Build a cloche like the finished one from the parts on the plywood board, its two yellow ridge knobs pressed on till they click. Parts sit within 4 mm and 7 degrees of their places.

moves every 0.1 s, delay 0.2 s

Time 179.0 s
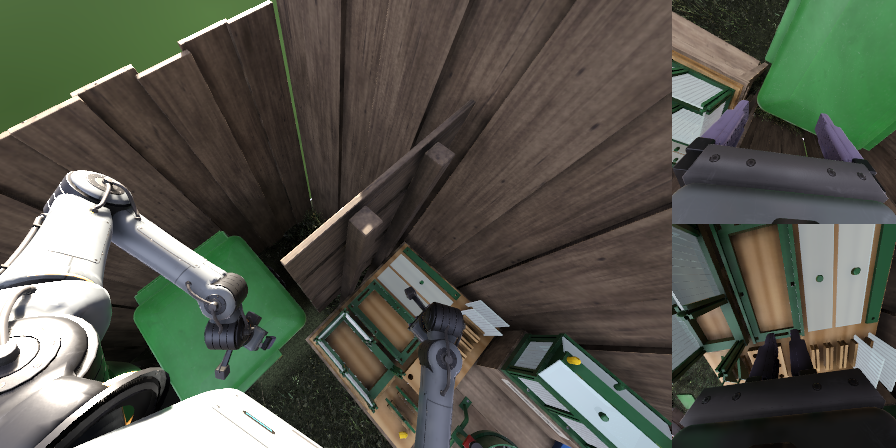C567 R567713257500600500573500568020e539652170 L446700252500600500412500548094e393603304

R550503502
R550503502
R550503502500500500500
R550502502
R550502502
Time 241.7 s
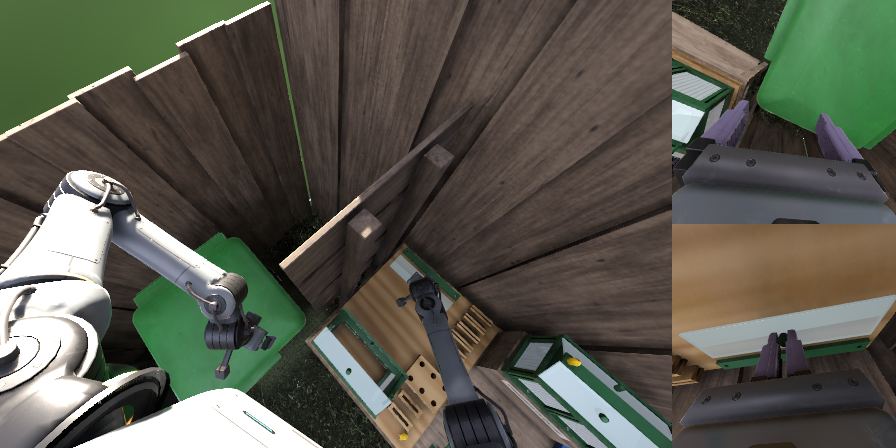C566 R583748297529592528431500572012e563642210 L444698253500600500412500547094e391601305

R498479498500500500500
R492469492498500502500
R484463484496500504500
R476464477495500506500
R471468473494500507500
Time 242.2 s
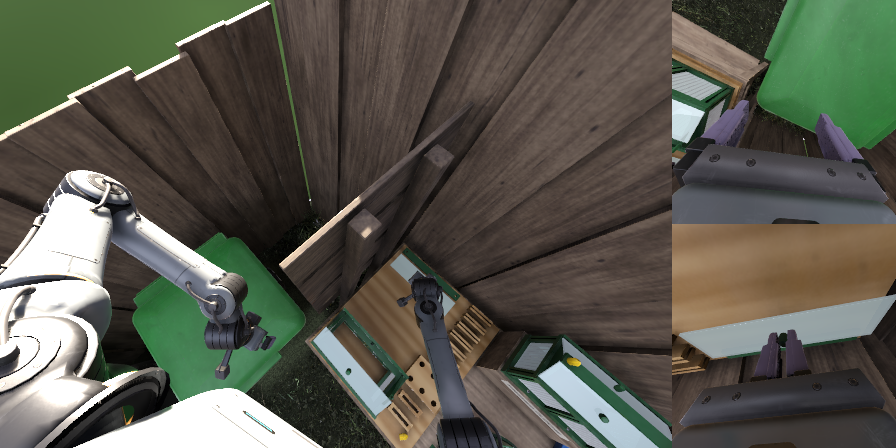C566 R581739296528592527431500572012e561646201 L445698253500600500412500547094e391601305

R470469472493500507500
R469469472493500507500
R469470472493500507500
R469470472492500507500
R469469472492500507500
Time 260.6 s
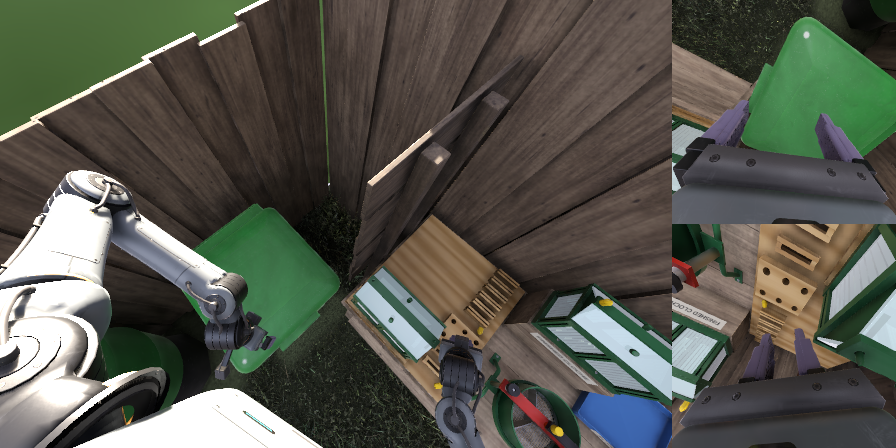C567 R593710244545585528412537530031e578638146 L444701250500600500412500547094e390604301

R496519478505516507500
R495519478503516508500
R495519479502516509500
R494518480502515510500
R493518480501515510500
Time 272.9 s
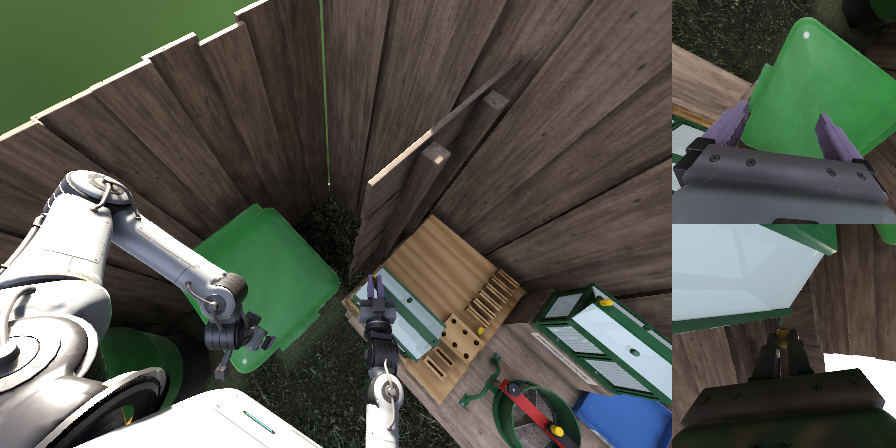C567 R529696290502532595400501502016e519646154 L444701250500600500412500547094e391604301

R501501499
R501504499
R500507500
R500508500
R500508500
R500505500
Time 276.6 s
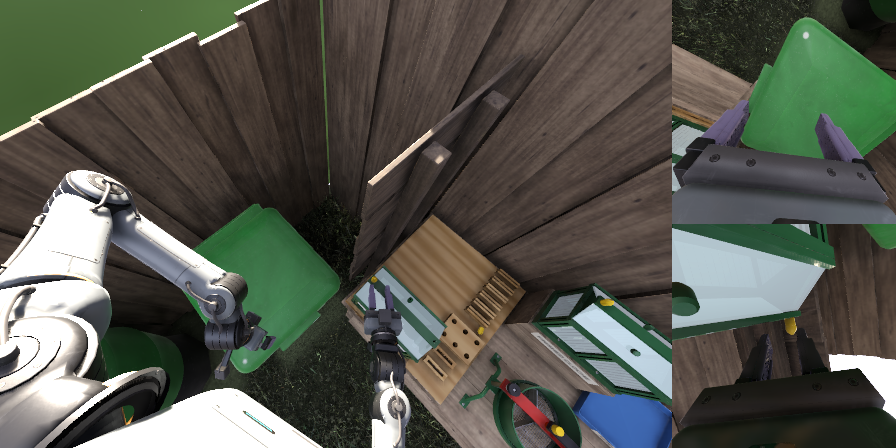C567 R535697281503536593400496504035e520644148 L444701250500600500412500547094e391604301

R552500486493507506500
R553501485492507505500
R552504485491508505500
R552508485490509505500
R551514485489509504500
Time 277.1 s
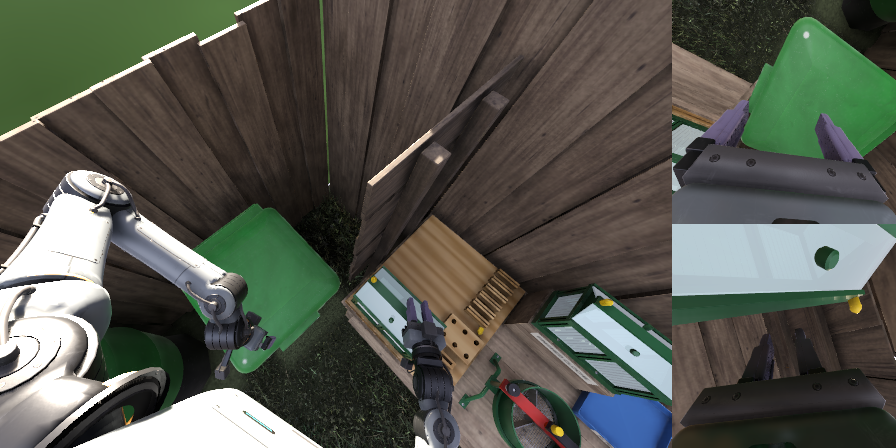C567 R562696271509549587403486518032e528644142 L444701250500600500412500547094e391604301

R551518485488509504500
R549522485487509504500
R547525486486510504500
R544530487485510505500
R541533487485510505500
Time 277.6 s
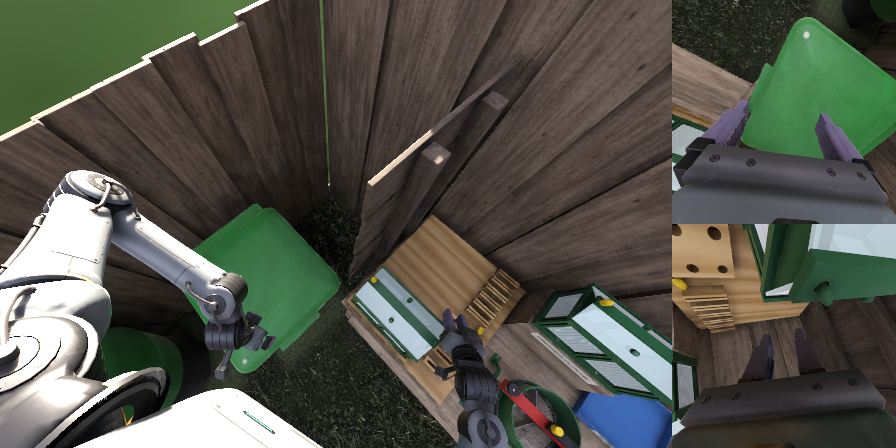C567 R590706263518568571409485538032e540647146 L444701250500600500412500547094e390604301

R538535487485510505500
R536536487485510505500
R535535488485510505500
R534534489485510506500
R533534489485510506500
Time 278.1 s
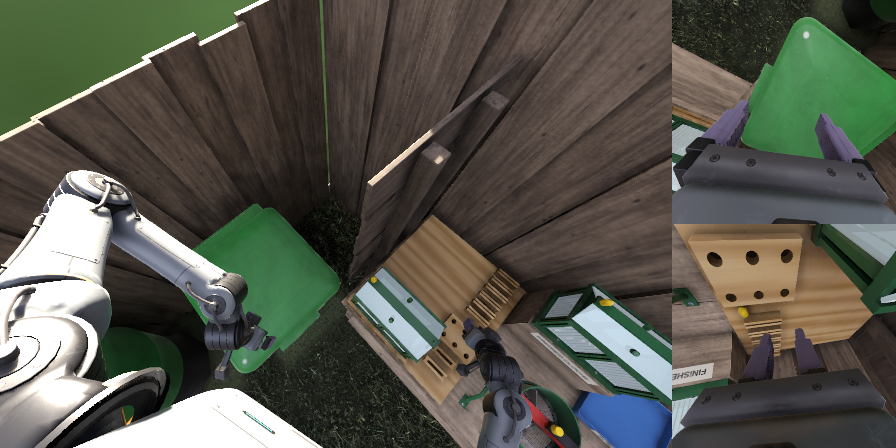C567 R612725256522587545419490558032e552650159 L444701250500600500412500547094e391604301

R531532489486509505500
R522527492489506503500
R512521497493504502500
R504512499
R502503499499501500500
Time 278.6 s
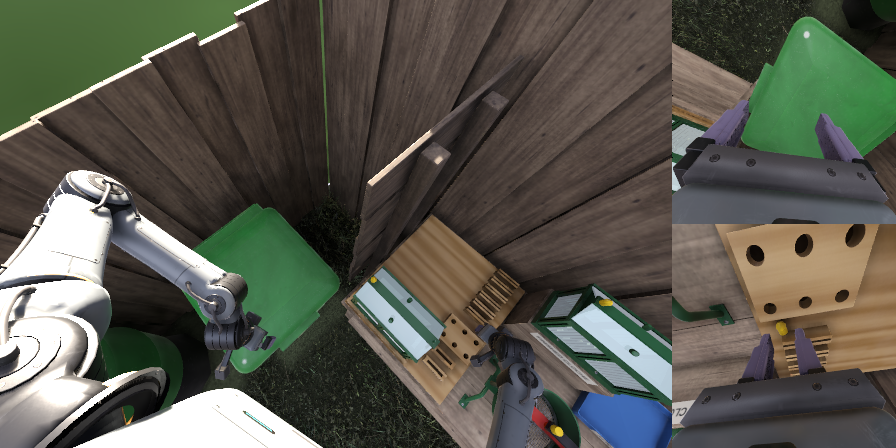C567 R627742252519596520429499571032e566650177 L444701250500600500412500547094e390604301

R500500499
hold
hold
hold
R502510502
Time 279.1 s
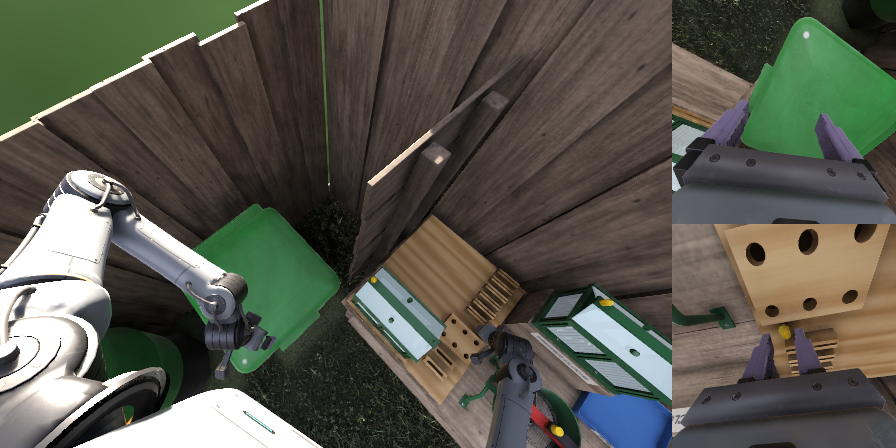C567 R628744252519597518431500572032e568649180 L444701250500600500412500547094e391604301

R504520504
R504520505
R503515503
R502509501
hold
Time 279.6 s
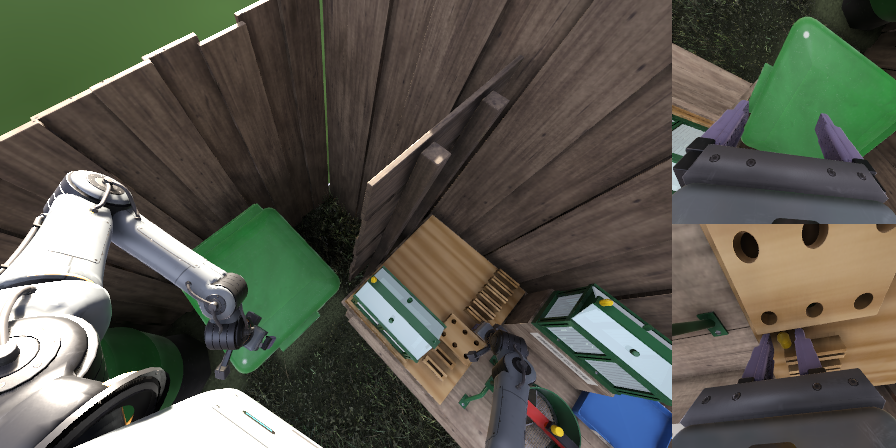C567 R630751253519597518431500572032e570648185 L444701250500600500412500547094e391604301

hold
R500499500500500500468
hold
R500500500
hold
hold
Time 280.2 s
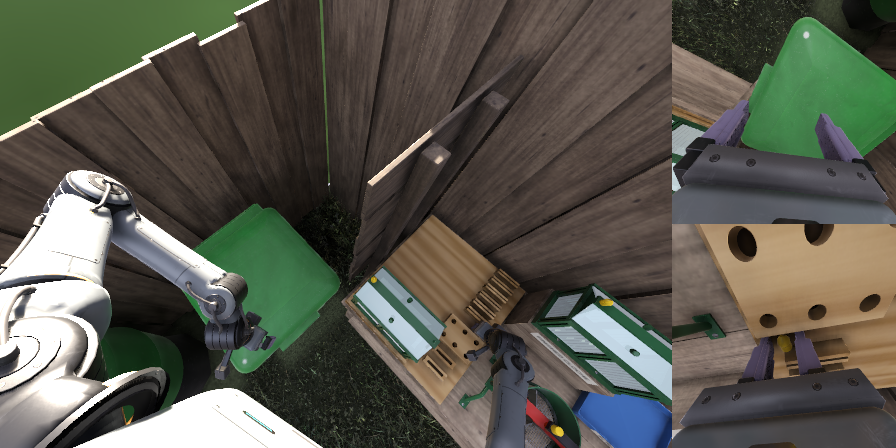C567 R630752253519597518431500572032e572648187 L444701250500600500412500547094e391604301

hold
hold
hold
R498490499
R496481499501501500500
R494481498506505499500
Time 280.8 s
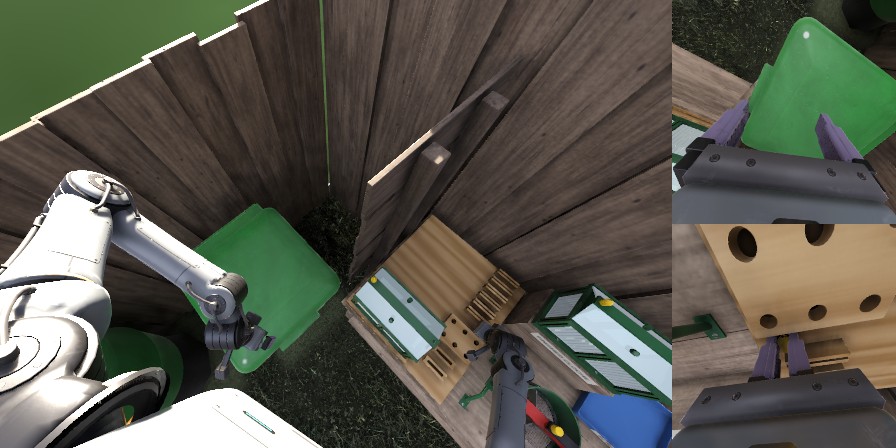C567 R630752253519597518431500572016e572648187 L444701250500600500412500547094e391604301

R493484500511508499500
R491487500514510499500
R492487501515511499500
R491487501516511500500
R491487501516510500500
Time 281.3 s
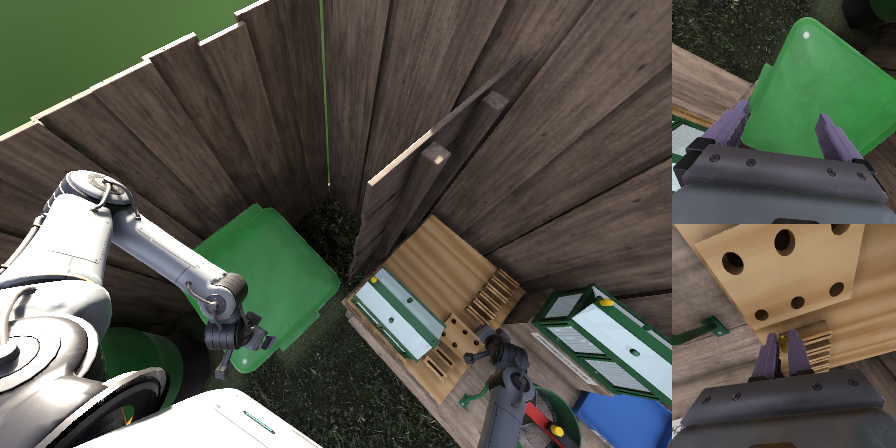C567 R626742253523592531440488579016e562651176 L444701250500600500412500547094e391604301

R490488500516510501500
R489488500516510502500
R489487501516509503500
R489487501516509504500
R490487501516509505500
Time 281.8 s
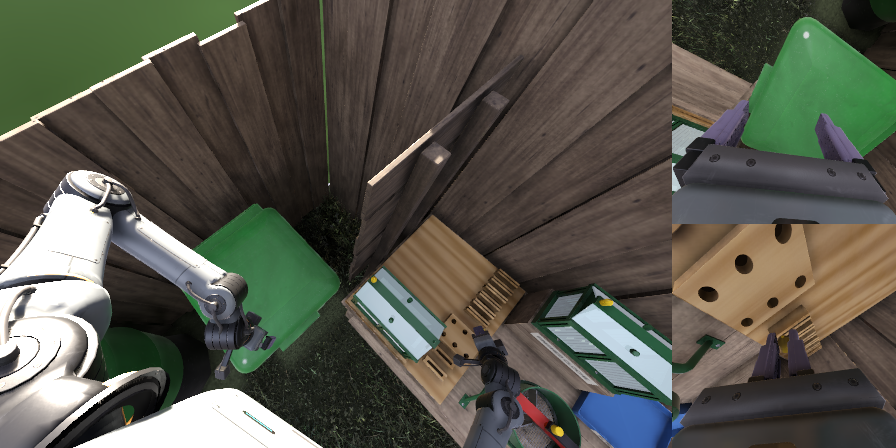C567 R621735253529580552457462582016e547653169 L444701250500600500412500547094e391604301

R489486500517508506500
R488486500516507507500
R488487500516507508500
R488487500515507509500
R487487499515506509500
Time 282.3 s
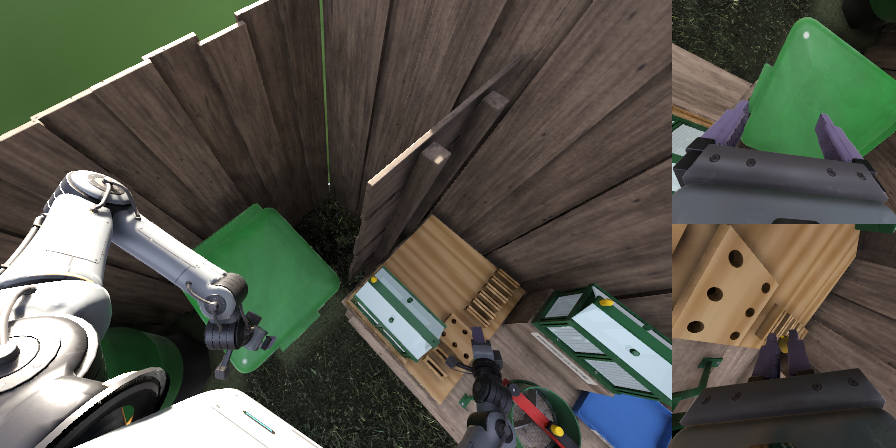C567 R614727253530565570476434571016e536652166 L444701250500600500412500547094e391604301

R487487499515506510500
R487487499514505512500
R487487499513504513500
R487487499512504514500
R486487499512503514500
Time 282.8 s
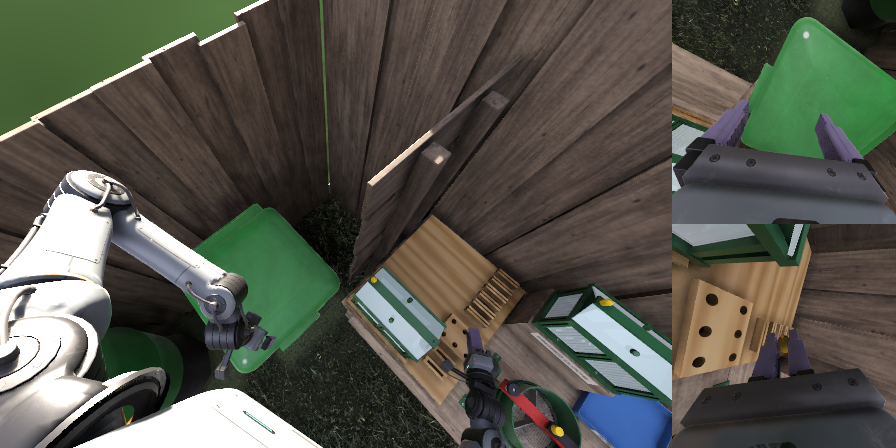C567 R607720253527550582499415552016e529652166 L444701250500600500412500547094e391604301

R486487499511503515500
R487487498510502516500
R486488499509502516500
R486489498508502517500
R485489498507501517500
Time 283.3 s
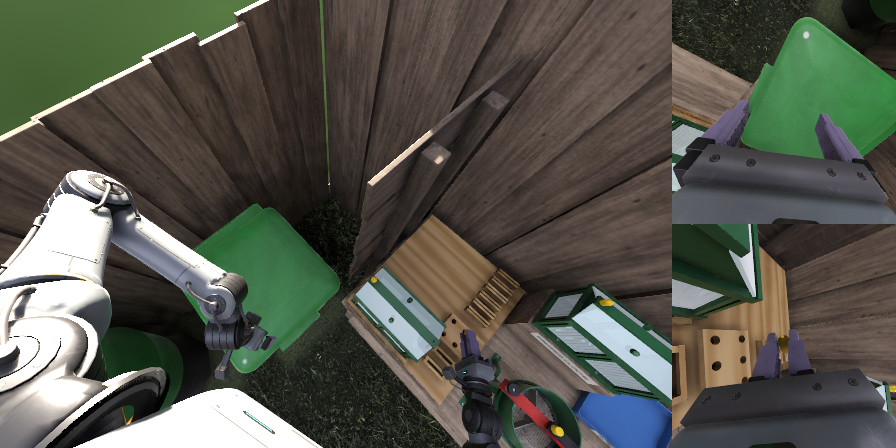C567 R600713252519539590528410533016e526651165 L444701250500600500412500547094e391604301

R486489498506500517500
R485489498506500518500
R485489498505500519500
R486490498503500519500
R486490498502500518500e501498492
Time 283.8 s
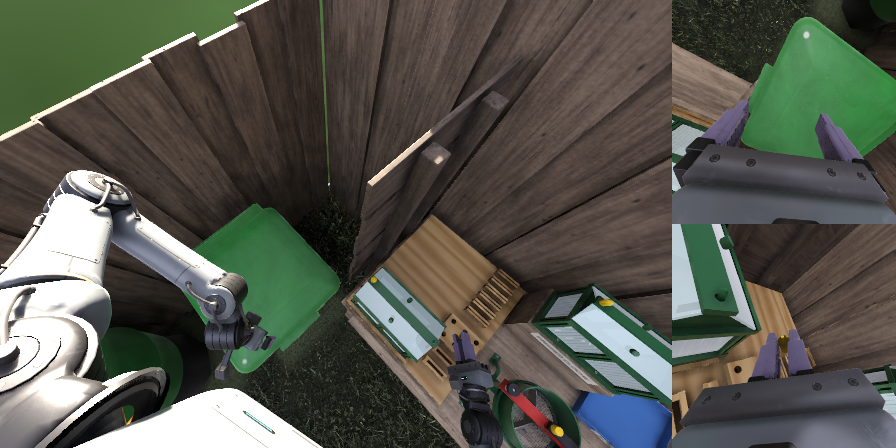C567 R591707250509533594558421522016e524650164 L444701250500600500412500547094e391604301

R485490498502499518500e502498487
R486490497501499519500e504498484
R486491498501499519500e504498486
R486491497500499519500e503497488
R485491498499499519500e503496486
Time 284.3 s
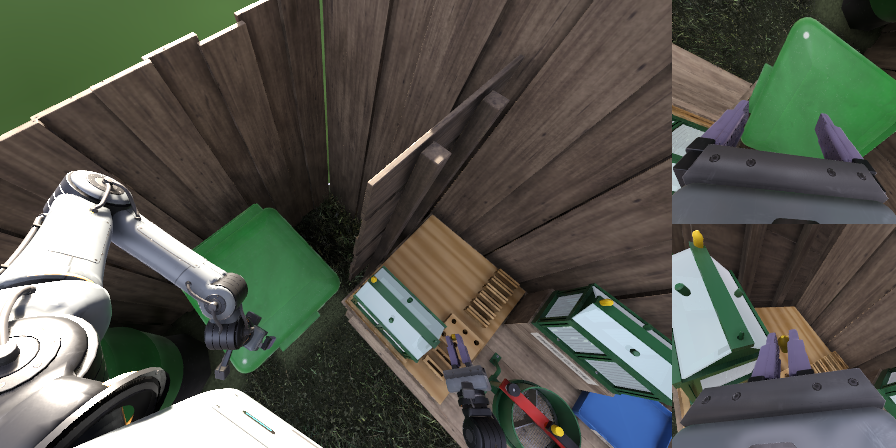C567 R584701249497532595582446521016e524649159 L444701250500600500412500547094e391604301

R485491497498499519500e503497488
R485491497497499519500e503497488
R485491498497500518500e504496486
R486494497497500517500
R488500497497499515500
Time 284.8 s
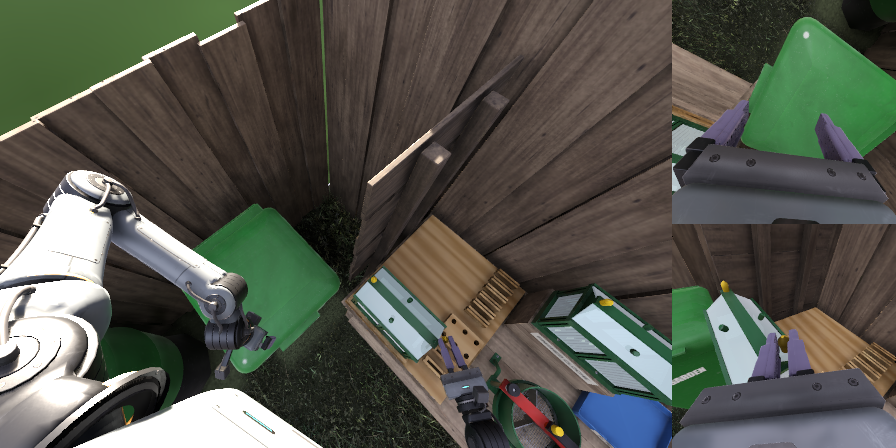C567 R575696248484532593595479523016e526648153 L444701250500600500412500547094e391604301

R492504499497499511500
R496504500
hold
R500500500500500500500
R501500500
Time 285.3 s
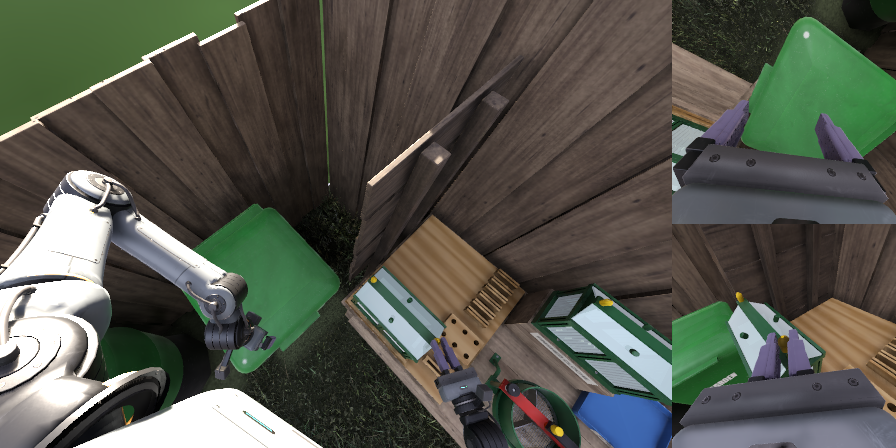C567 R571697247477532592597500525016e527647150 L444701250500600500412500547094e391604301

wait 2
R501501499
R501504499
R500508500
R499509501
R500508500
R500505500
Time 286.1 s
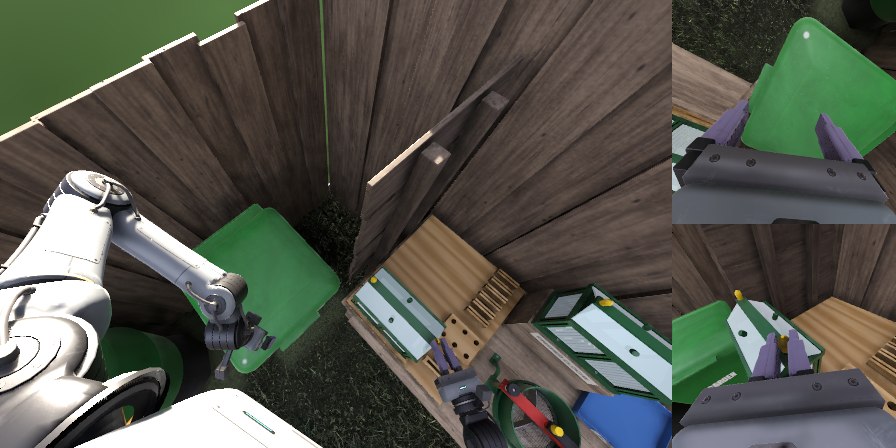C567 R571698246477532592597500525016e528648151 L444701250500600500412500547094e391604301

hold
hold
R500504499
R500507499
R499510499
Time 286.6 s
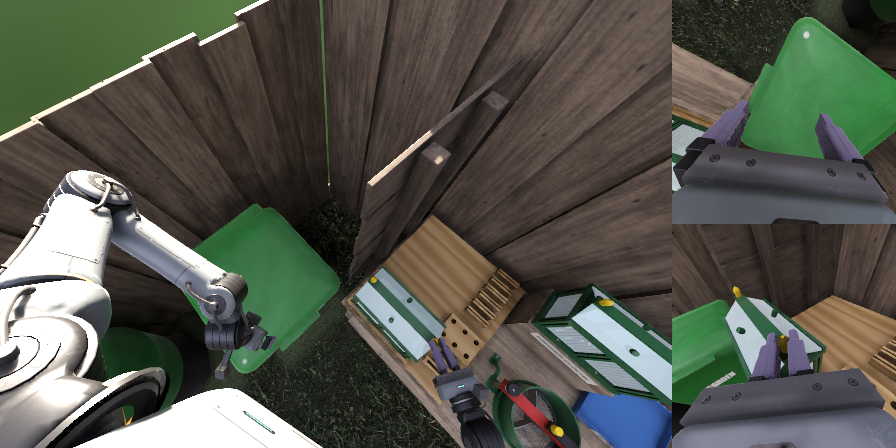C567 R571700246477532592597500525016e529648151 L444701250500600500412500547094e391604301

R499512498498501500500
R499512498
R499510498
R499506499
R499502499
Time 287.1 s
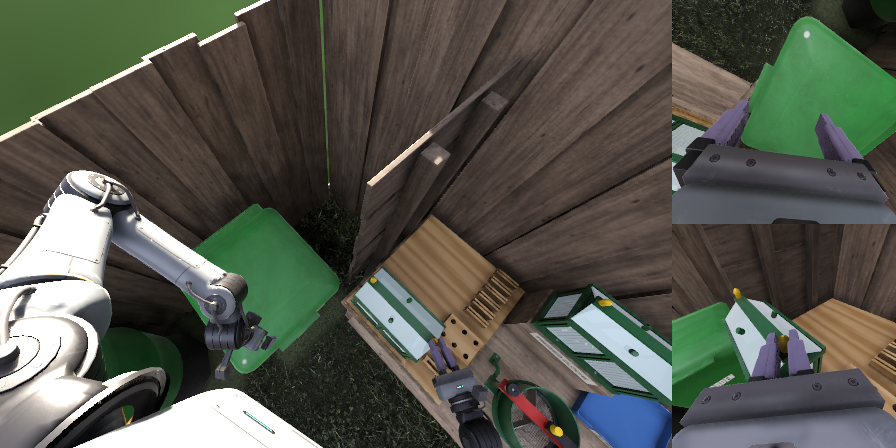C567 R571701246477529593597499525016e530648151 L445701250500600500412500547094e390604301

R499499499
R499497500
R500497500
R500498500
hold
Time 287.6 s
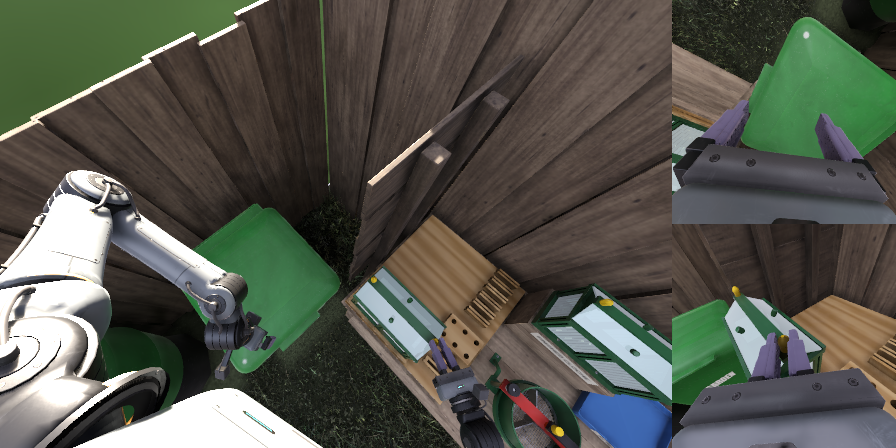C567 R571700246477532592597500524016e528648151 L444701250500600500412500547094e391604301

hold
R500501500
R500503500500500501520
hold
hold
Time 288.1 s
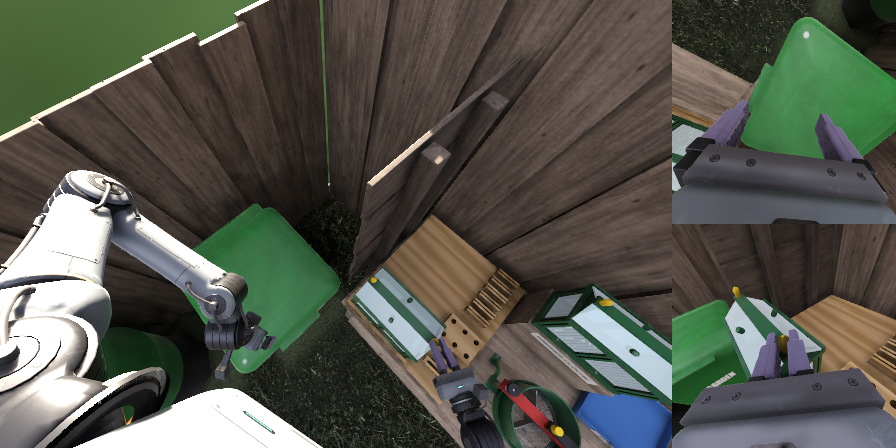C567 R571700246477532592597500524016e528648151 L444701250500600500412500547094e391604301

hold
hold
hold
R500499498
R502495490e503496488
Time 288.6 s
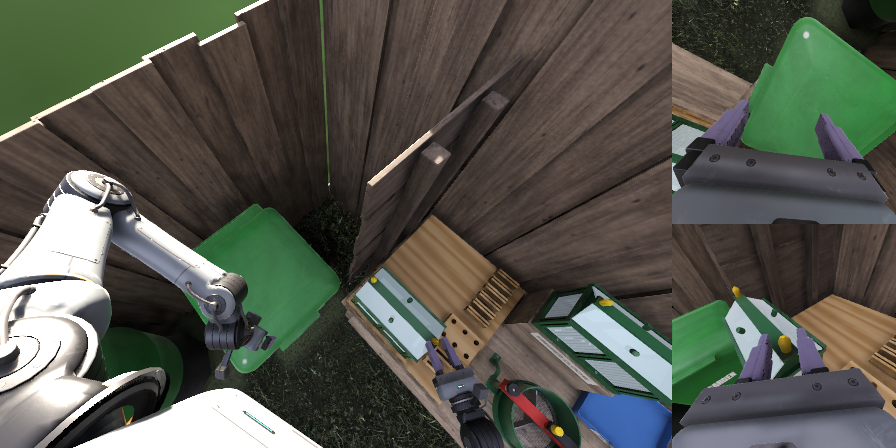C567 R571701246477532592597500524036e529648151 L444701250500600500412500547094e391604301

R505488480e506491475
R508480468e508484462
R509474463e500486472
R508477469e491495494
R504484480501500500500e489502508
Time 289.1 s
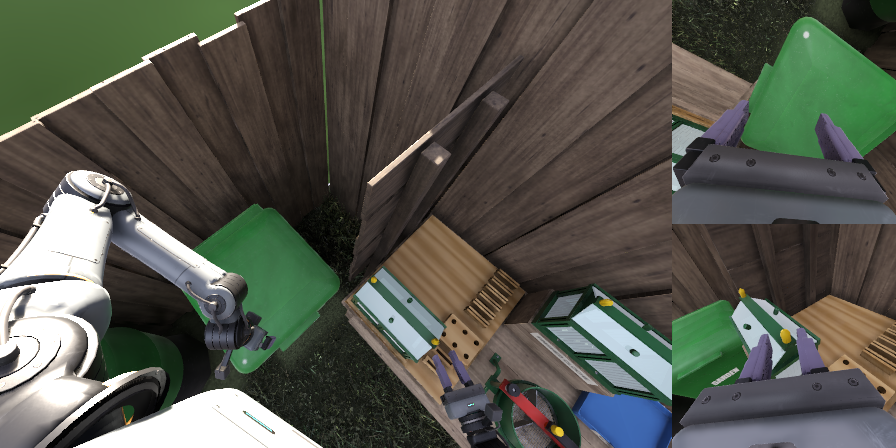C567 R574694236477533592597500524036e531644141 L444701250500600500412500547094e391604301

R502492490e494503508
hold
hold
hold
hold
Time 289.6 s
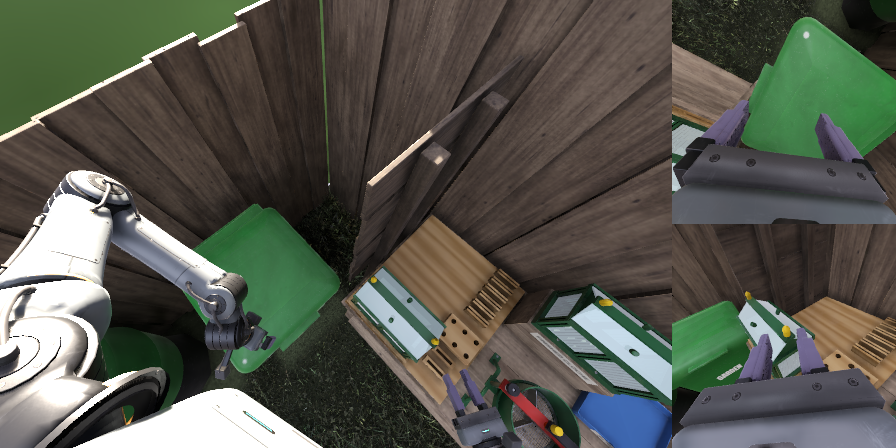C567 R576688228477532592597500524036e527643140 L444701250500600500412500547094e391604301

hold
hold
hold
hold
hold
